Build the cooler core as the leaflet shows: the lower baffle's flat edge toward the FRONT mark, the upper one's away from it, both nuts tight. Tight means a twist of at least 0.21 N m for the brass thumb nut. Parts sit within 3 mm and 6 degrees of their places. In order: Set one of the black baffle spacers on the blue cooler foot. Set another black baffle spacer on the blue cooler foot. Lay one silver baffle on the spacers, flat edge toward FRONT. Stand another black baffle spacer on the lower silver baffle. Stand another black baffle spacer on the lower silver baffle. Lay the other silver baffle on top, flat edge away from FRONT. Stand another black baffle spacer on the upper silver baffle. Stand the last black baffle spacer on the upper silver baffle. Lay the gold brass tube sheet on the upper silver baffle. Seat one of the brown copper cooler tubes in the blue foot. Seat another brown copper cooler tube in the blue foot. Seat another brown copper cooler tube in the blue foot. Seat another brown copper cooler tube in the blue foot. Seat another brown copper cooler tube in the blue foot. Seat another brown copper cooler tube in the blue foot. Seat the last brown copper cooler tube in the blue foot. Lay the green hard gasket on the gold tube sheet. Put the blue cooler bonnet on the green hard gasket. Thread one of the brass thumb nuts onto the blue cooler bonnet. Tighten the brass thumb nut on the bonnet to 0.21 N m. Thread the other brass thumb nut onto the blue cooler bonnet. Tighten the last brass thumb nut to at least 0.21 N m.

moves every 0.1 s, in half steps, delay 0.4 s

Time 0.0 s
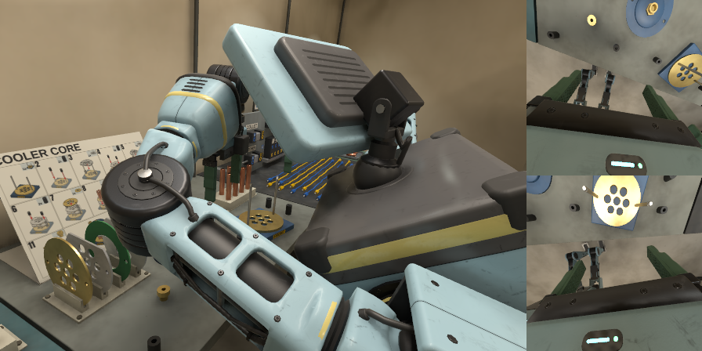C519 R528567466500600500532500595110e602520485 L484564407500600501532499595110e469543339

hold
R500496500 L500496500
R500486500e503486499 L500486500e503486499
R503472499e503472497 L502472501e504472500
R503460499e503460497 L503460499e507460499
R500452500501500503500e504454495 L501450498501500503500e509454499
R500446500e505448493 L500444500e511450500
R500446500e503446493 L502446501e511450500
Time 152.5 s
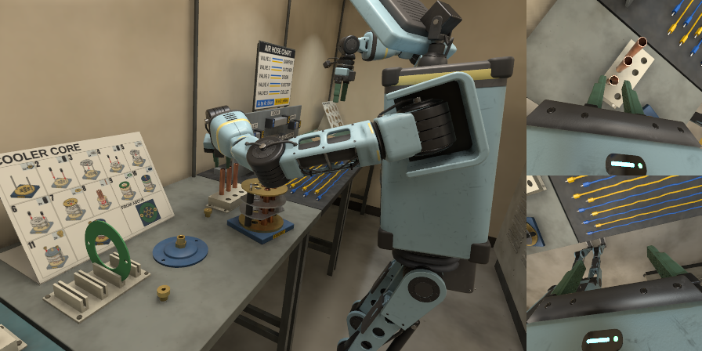C519 R584527584500600500546500589110e661470583 L471588523503586551600499496029e510553430

L500500500
hold
L500502500500500500479
L500500500
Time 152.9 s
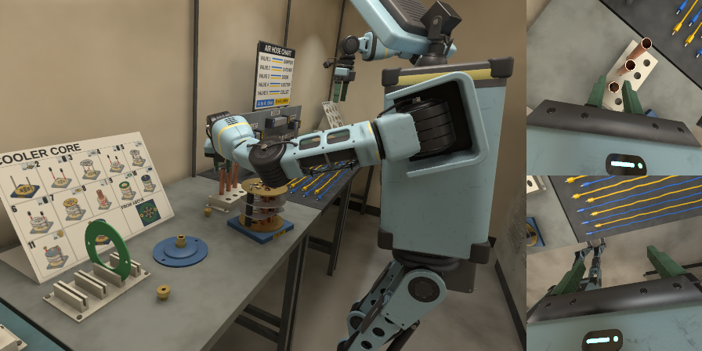C519 R584527584500600500546500589110e661470583 L471592526502586550600500496029e511554433

hold
hold
L500496500
L500484500
L500468500
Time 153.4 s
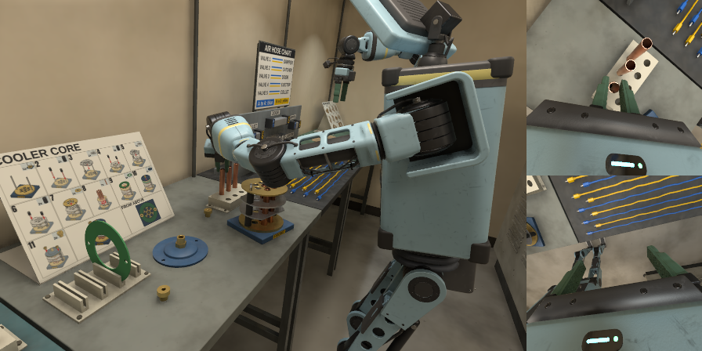C519 R584527584500600500546500589110e661470583 L471592526502586550600500496018e511554433

L500440500
L500416500
L500402500e483448504
L501400498
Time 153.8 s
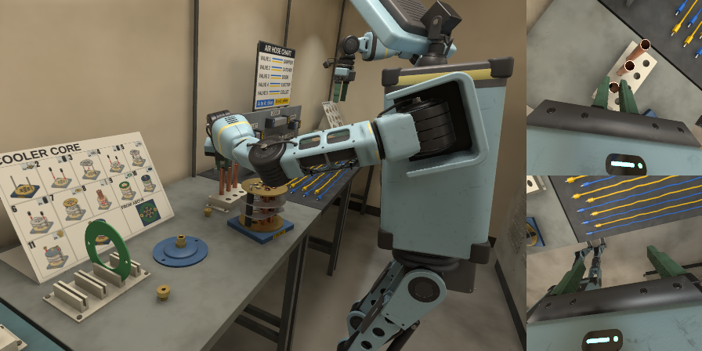C519 R584527584500600500546500589110e661470583 L471590526502586550600500496018e511554433

L507400488
L517408475
L530424454
L542442435
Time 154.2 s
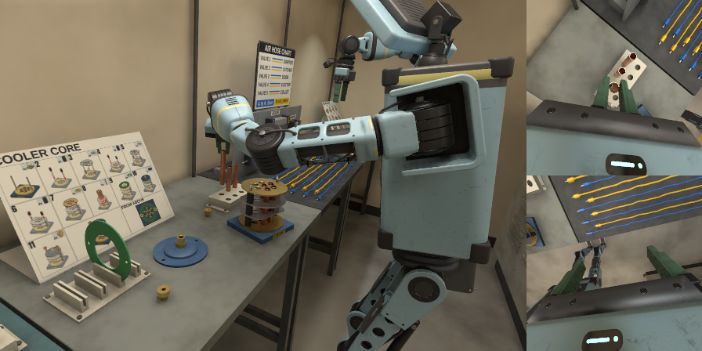C519 R584527584500600500546500589110e661470583 L471572526502586550600500495018e508546434

L552464422
L556482417
L557494415
L559498414e503518415
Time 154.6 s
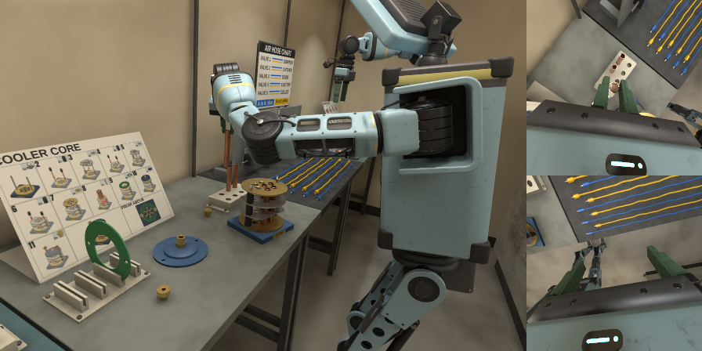C519 R584527584500600500546500589110e661470583 L476553518502586551600501496018e505539429

L560500412499500497500
L559502414
L555506419
L550508425
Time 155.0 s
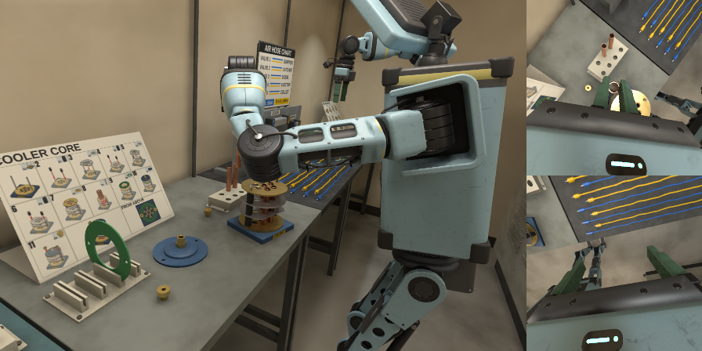C519 R584527584500600500546500589110e661470583 L488549500501586551600501496018e504544412

L534518449
L516524476
L507518494
hold
